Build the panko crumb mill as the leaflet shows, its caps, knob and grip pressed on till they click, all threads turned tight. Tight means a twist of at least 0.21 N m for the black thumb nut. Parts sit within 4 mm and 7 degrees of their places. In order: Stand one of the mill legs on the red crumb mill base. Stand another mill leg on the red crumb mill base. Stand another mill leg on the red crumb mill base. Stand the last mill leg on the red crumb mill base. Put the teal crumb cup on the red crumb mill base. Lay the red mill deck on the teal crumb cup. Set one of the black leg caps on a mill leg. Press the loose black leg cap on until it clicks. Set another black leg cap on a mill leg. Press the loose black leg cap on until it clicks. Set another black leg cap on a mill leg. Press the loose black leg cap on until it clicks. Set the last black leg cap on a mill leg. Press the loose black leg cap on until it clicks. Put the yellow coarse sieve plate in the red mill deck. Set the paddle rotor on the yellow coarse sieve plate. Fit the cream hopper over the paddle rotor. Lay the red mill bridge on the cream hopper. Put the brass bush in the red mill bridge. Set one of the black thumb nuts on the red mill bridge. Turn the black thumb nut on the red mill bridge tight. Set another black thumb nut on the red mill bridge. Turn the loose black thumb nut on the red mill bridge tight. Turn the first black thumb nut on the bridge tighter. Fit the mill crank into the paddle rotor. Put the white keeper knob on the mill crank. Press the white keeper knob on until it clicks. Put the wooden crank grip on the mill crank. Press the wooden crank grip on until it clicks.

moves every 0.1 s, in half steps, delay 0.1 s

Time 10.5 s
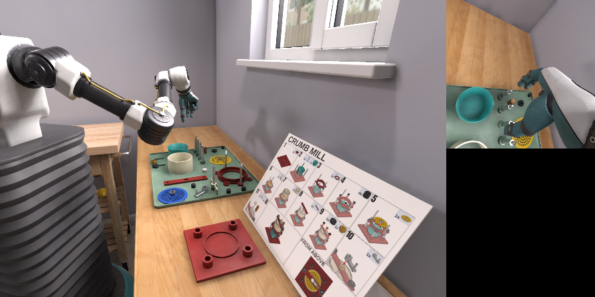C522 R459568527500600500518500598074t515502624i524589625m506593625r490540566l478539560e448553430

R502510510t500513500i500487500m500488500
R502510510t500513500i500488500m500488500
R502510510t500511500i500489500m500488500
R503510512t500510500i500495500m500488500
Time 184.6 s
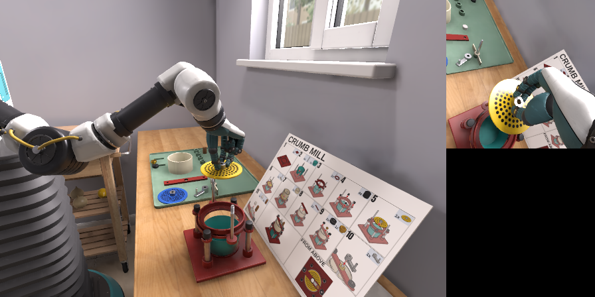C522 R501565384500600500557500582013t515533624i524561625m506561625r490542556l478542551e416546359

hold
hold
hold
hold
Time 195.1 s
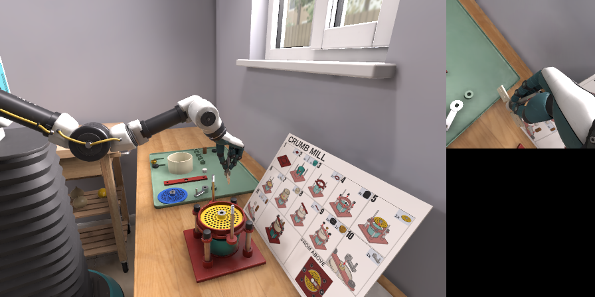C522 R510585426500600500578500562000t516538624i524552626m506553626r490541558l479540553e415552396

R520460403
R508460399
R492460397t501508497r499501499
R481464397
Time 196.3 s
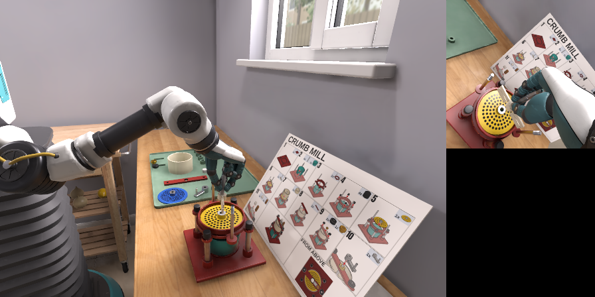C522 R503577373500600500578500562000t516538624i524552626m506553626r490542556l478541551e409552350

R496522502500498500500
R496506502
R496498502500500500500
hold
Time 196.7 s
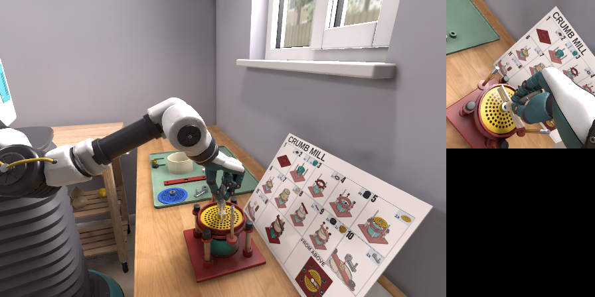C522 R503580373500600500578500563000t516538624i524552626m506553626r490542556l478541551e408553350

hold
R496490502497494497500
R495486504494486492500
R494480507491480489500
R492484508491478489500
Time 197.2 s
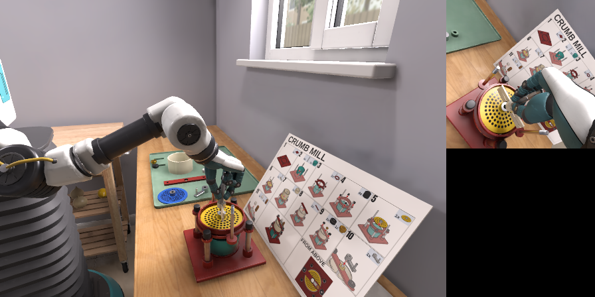C522 R503579373503600498574499568000t516538624i524552626m506553626r490542556l478541551e408553349

R492496508492484492500
R495512504496492495500
hold
R496502502
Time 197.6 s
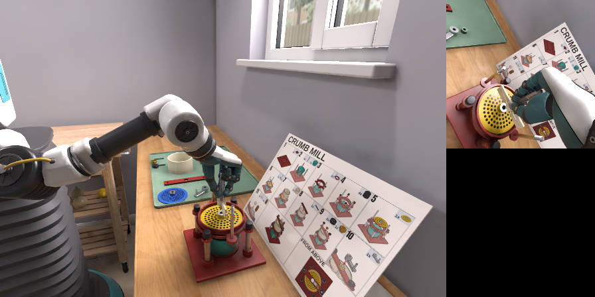C522 R502580374509599494567499574000t516538624i524552626m506553626r490542556l478541551e407554349

hold
hold
hold
R497492497506494498500
R498486494512490497500
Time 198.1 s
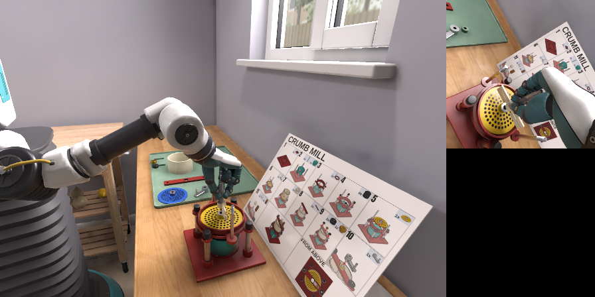C522 R502580374509599494567498575000t516538624i524552626m506553626r490542556l478541551e407553348

R496480491517488499500
R494482492517486499500
R496496495513490499500
R497510499506494500500
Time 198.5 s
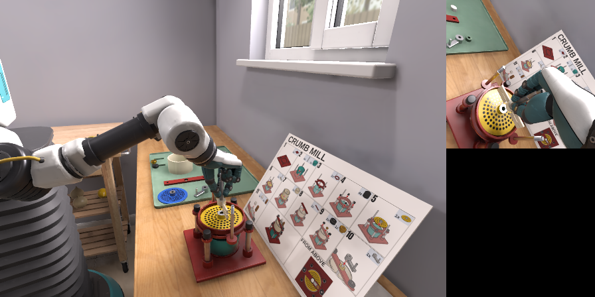C522 R502577373510599506559489580000t516538624i524552626m506553626r490542556l478541551e407550344

R496512502
hold
hold
hold
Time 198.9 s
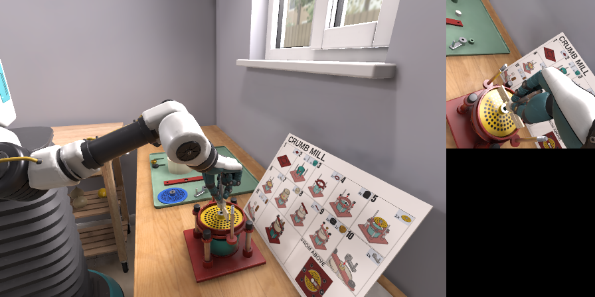C522 R502580373510599508558488580000t516538624i524552626m506553626r490542556l478541551e407550344

R496498502
R496500502502502499500
R496504502
R496504500
R496506502
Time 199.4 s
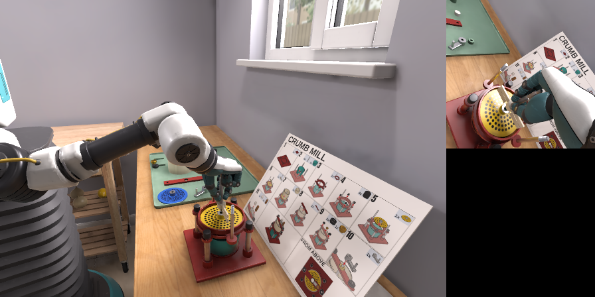C522 R502581373510599509559487580000t516538624i524552626m506553626r490542556l478541551e406551343

R496506502
R496506502
R496506502
R496506502
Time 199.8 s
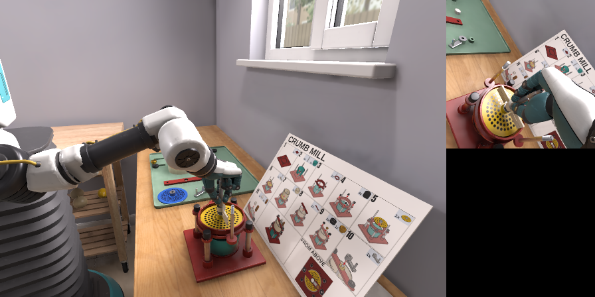C522 R502583373510599509559487580000t516538624i524552626m506553626r490542556l478541551e406551344

R496504502
hold
hold
hold
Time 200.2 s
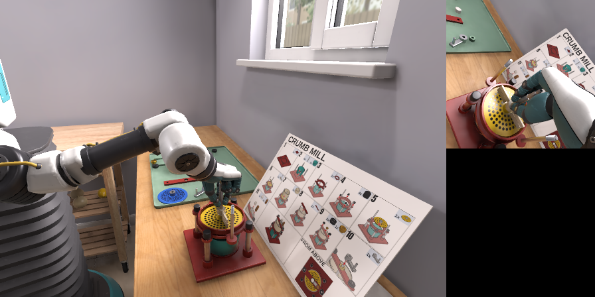C522 R502585373510599509559487580000t516538624i524552626m506553626r490542556l478541551e406552344

R496496502t500505499i499497499m500497498r500501501
Rt499499500i500504500m501504499r500500503l500499501
Rt499492500i501511500m501511499r500498508l501498505
Rt499490500i500515500m501512500r500498505l501498508
Rt499490500i499512499m500511500r500499503
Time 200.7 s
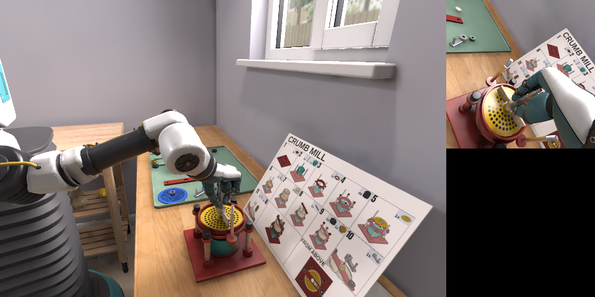C522 R502585373510599509559487580009t515535624i525558626m506560625r490541561l478540554e406552344

R497496499i499505500m500505501r500500502
Rl500500502
Rr500500502
R496484502t500500501m500499500r500500502
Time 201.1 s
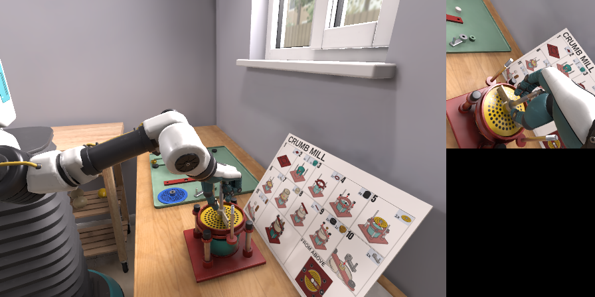C522 R502585373510599509559487580025t515527624i524567626m507567626r490541564l479539559e406552344

R496462502
R495436504500498500500
R495414509r500500501
R485422530502494499500
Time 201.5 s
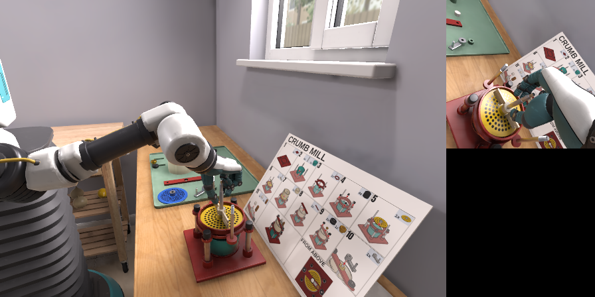C522 R502576373510599509558487580024t515527625i524566626m506566626r490541565l478539560e408548343

R472454562504488500500
R460486586504482500500
R457504598506480500500
R457512598506480500500
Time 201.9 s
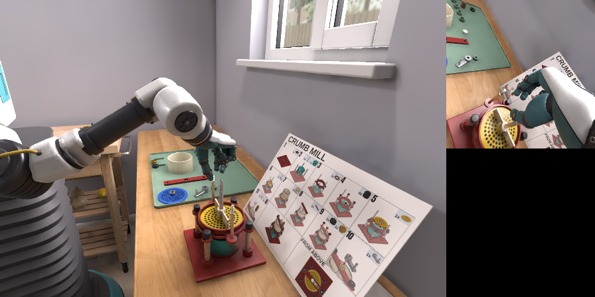C522 R496568387509599512551485585024t515527625i524566626m506566626r490541566l478539560e407552346

R457516598506480500500
R457516598506478500500
R456516597506478500500
R457514598506480500500
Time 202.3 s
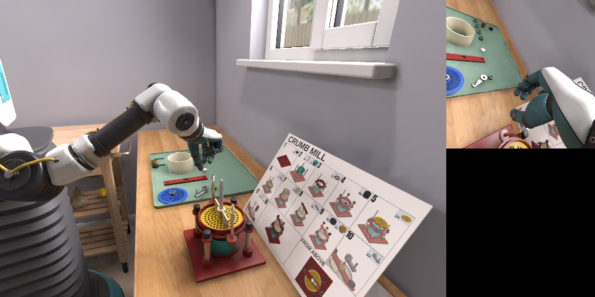C522 R487572407507598518537481591024t515527625i524566626m506566626r490541566l478539560e406560356

R457514598506480500500
R457514598506480500500
R458514596506480500500
R457514598508478499500
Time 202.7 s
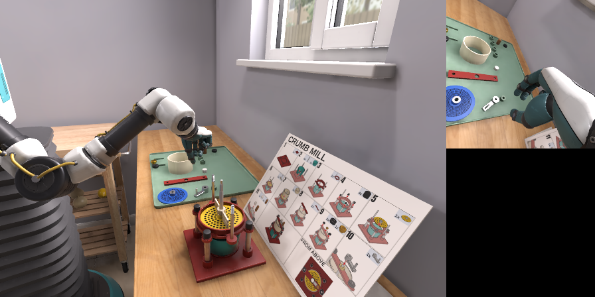C522 R479576427505597523524477594024t515527625i524566626m506566626r490541566l478539560e404567371

R458514598506480498500
R458514598506480498500
R457514598506480500500
R456516597506480500500
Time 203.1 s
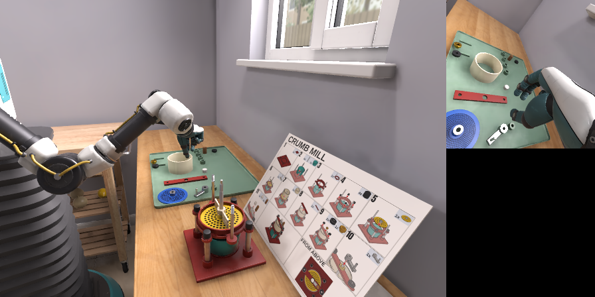C522 R470580448502596527510472596024t515527625i524566626m506566626r490541566l478539560e401570388

R456516597506480500500
R458514598506480500500
R460514595506480500500
R462512585506482498500
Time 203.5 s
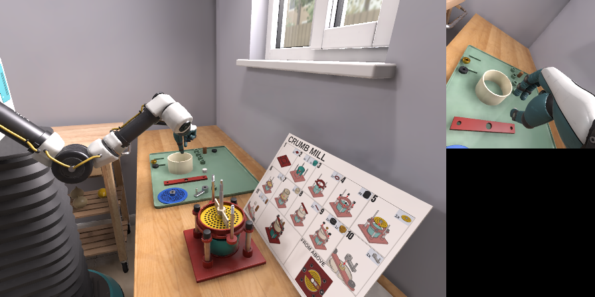C522 R462584468497595532496468595024t515527625i524566626m506566626r490541566l478539560e397570404

R469508567506486498500
R479504543504490498500
R489500520
hold
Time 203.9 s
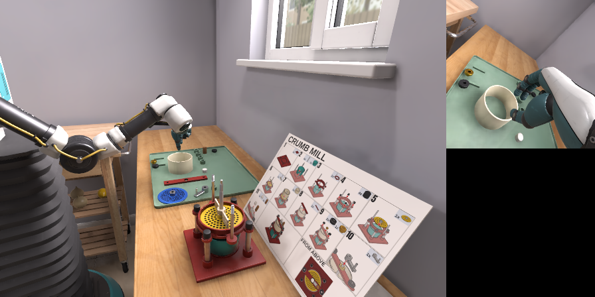C522 R457586480495594534486466593024t515527625i524566626m506566626r490541566l478539560e395568412

hold
R499520498
R499546498
R499568498
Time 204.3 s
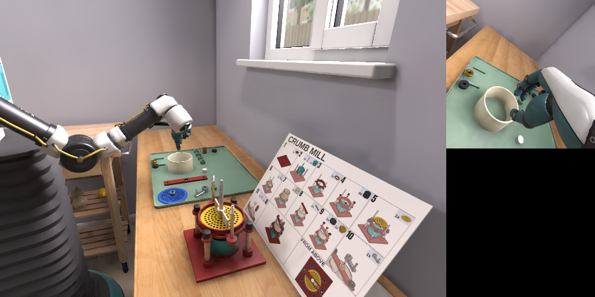C522 R457589480495594534486466593024t515527625i524566626m506566626r490541566l478539560e394569411

R499572498
R497566497
R497552499
R497538499
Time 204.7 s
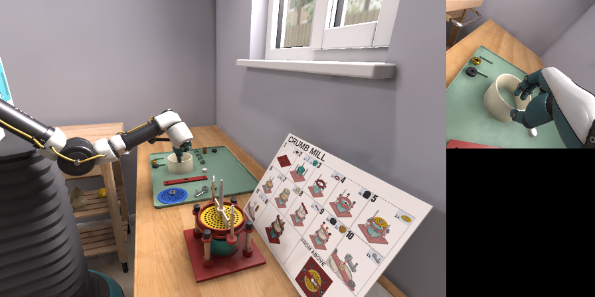C522 R457603480495594534486465593024t515527625i524566626m506566626r490541566l478539560e393570409

R498526501
R498514501
hold
hold
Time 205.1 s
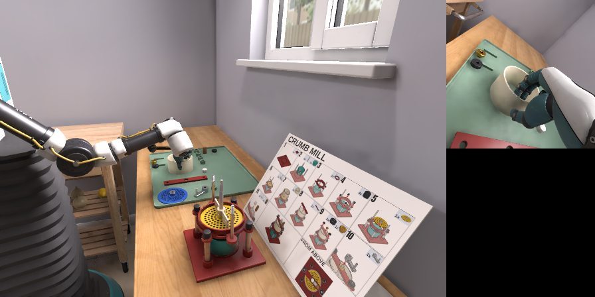C522 R457609480495594534487465593024t515527625i524566626m506566626r490541566l478539560e393570409

hold
Rt500506500i500494500m500494500
R496496500
Rt500506500i500494500m500494500
Rt500506500i500494500m500494500
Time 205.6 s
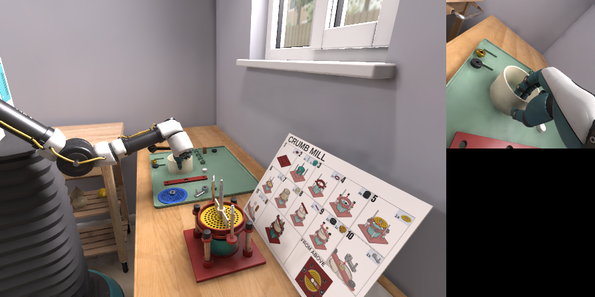C522 R457609479495594534487465593014t515532625i524561626m506561626r490541566l478539560e393571409

Rt500506500i500494500m500494500
Rt500506500i500494500m500494500
Rt500506499i500493499m500494499
R498496501t500504499i500497499m500498499
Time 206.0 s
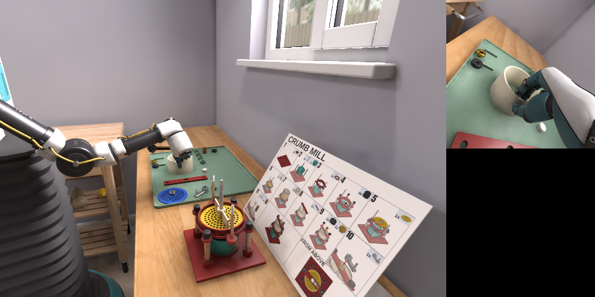C522 R457609480495594534487465593003t515538625i524555626m507555626r490541566l478539560e393571409

Rt501508497i499496498m499496498r500500499l500500499
Rt501514495i498495498m499494497r500500497l501500497
Rt502517493i498493497m499492496
Rt502516494r500500497
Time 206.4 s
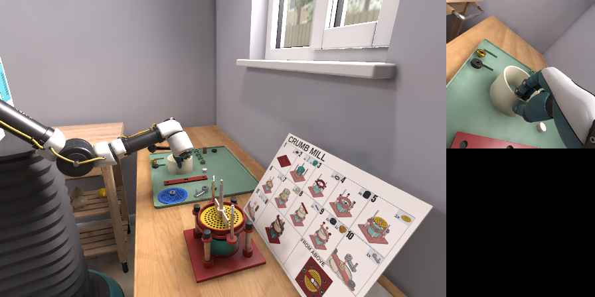C522 R457609480495594534487466593000t515539624i524554626m506554626r490541564l479539558e393571409

R496482502i498492497m499491496r500500497l501500497
R496460502
R500434494500504500500r500500497
R503414481500510500500r500501497l500500498
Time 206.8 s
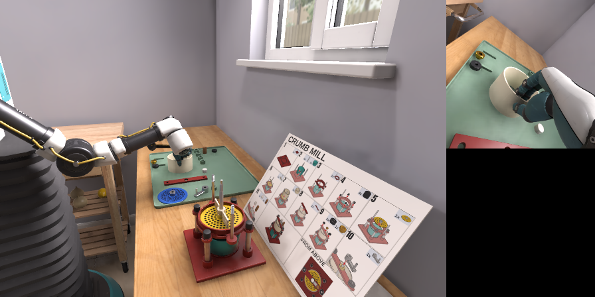C522 R457604480495594534487466593000t515540624i524554625m506554626r490540561l479539555e393571409

R510416461500520500500
R514434440500530500500r500501497l500501498
R516452428501536502500
R517458428501540502500
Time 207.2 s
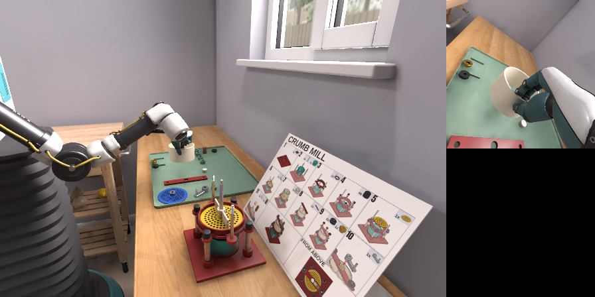C522 R460589470501594534502466594000t515540624i524554625m505554626r490541558l479540553e391575401

R518460430500540500500r500501499l500501499
R517462428500540500500
R519462427500540500500
R519462427500538500500t501515494r499501499l500501499
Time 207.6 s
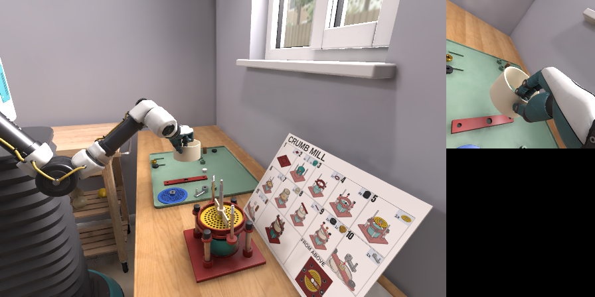C522 R464582455510594533529466589000t515539624i524554625m505554626r490542557l478541552e388579389

R519462427500538500500
R518462430500538500500
R518460430499540498500
R518460430499540498500
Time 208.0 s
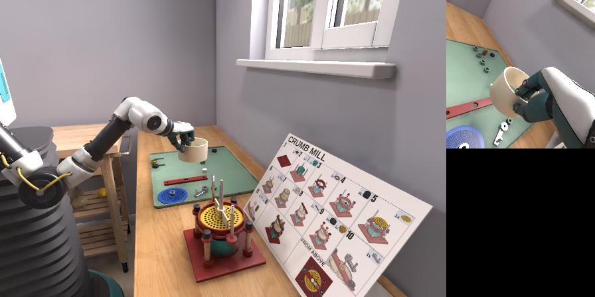C522 R469574439519594529553466578000t514539624i524554625m505554626r489543556l478542551e388580378

R518462430500540500500
R520462429500538500500
R520462429498538501500
R519460427498540501500
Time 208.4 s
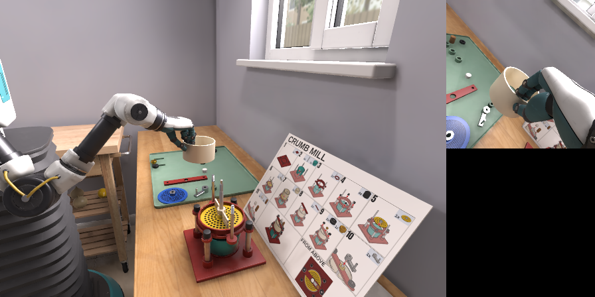C522 R474567424526594523572465560000t514539624i524554625m505554626r489543556l478542551e389578368

R518460430499540498500
R520460429499540498500
R520460429500540500500
R520460429500540500500
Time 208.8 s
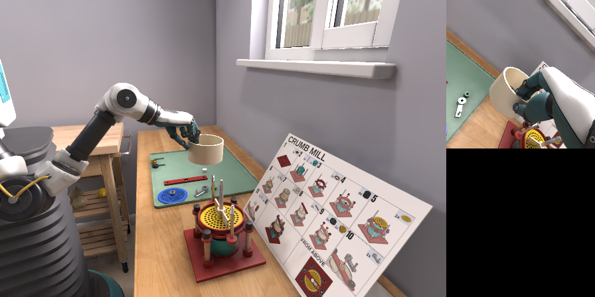C522 R479560409531594514586466537000t514539624i524554625m505554626r489543556l478542551e392574359

R521460431499540498500
R521460431497538499500
R521464431498540501500
R520468429500540500500
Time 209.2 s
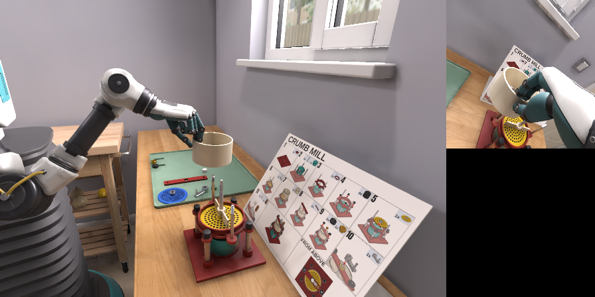C522 R484552393534594505593466512000t514539624i524554625m505554626r489543556l478542551e396568354

R519484431499540498500
R519504431497538499500
R516534446498530501500
R508564468500518500500
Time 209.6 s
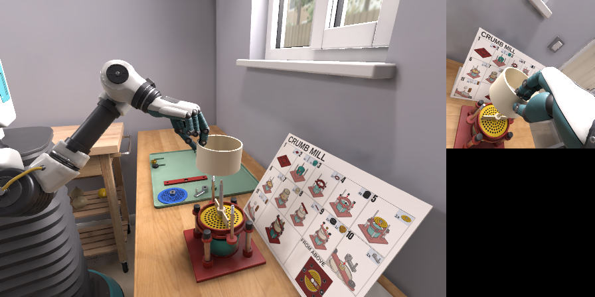C522 R488551378534594495593466486000t514539624i524554625m505554626r489543556l478542551e397566351

R501584487500508500500
R497588497
R496578502499502498500t501515495i498492497m500491495
R497560503
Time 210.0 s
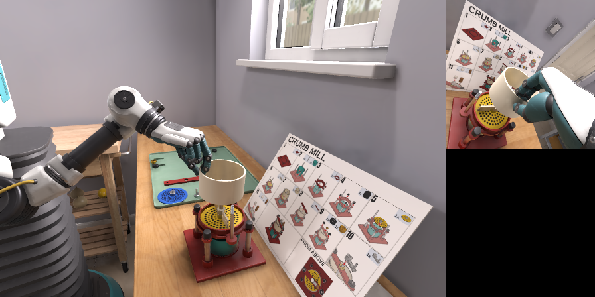C522 R489569375533594494592466481000t514539624i524554625m505554626r489543556l478542551e388572350

R499536503499500498500
R498514501
hold
hold
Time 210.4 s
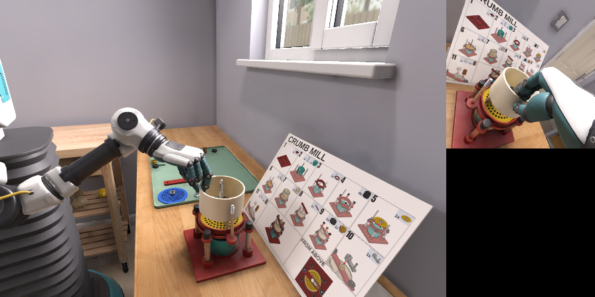C522 R489576375534594493592466481000t514539624i523554625m506554626r489543556l478542551e386574350

hold
hold
hold
R499494503
hold
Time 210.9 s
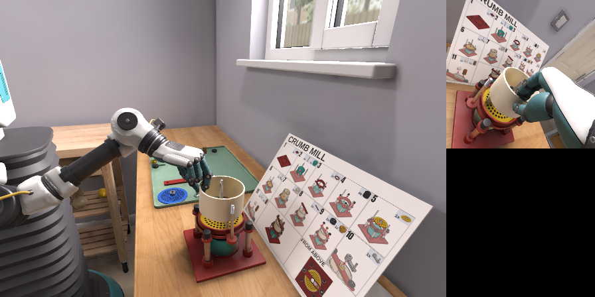C522 R489576375534594493592466481000t514539624i523554625m506554626r489543556l478542551e386574351

R497496503
hold
hold
R497500503500500496500
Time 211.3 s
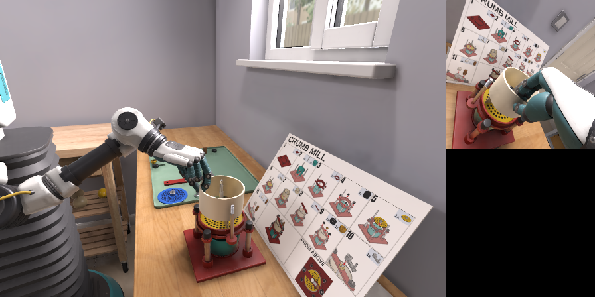C522 R489576376534594493592466481000t514539624i523554625m506554626r489543556l478542551e386574351

R496504506499500492500
R496506506499500492500
R497506503498500496500
R498510501500500504500
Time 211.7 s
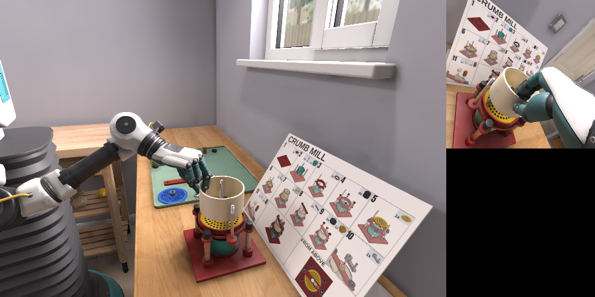C522 R489577376537592493590462481000t514539624i523554625m506554626r489543556l478542551e383576352

R501512502502500510500
R501512502503500507500
R501512502502500504500
R500508500
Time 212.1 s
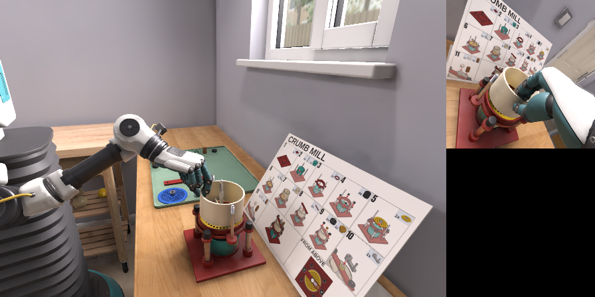C522 R490581376533594494592467481000t514539624i523554625m506554626r489543556l478542551e384576352

R500502500
R500502500
R498504501499500498500
R496506502498500494500
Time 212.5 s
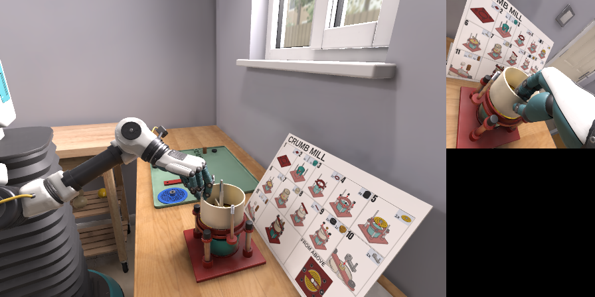C522 R490582376533594494592467481000t514539624i523554625m506554626r489543556l478542551e384576353

R493504503499500492500
R493504503499500492500
R494504502500500494500
R496504502498500496500
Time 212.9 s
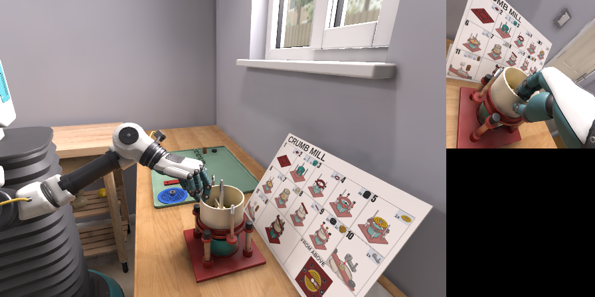C522 R489584376537593493591462481000t514539624i523554625m506554626r489543556l478542551e381577352

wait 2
Rt501511496i499494498m500493496
Rt500504499i500498499m500498499
Rt500499500i500501500m500501500
Rt500497500i500503500m499503500
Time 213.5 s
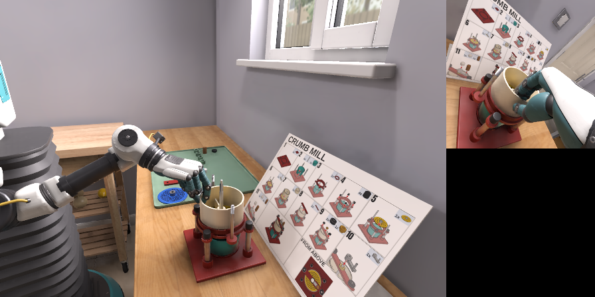C522 R489584376538592493590462481001t514538624i524555626m507555626r489543556l478542551e380578352

Rt500495500i500505500m499505500
Rt500488499i500511499m500512499r500500503l500498504
Rt500491500i500509500m500509500r500499504l500499503
Rr500498507l501498506
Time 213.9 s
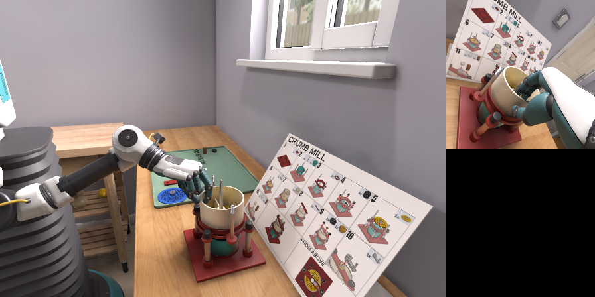C522 R489585376538592492590462481020t514529624i524564625m506565625r490542558l478540554e380578352

Rt501499500m500501500l501500503
Rr500500504l500500503
R498494501r500500502l500500502
R498480501r500500502
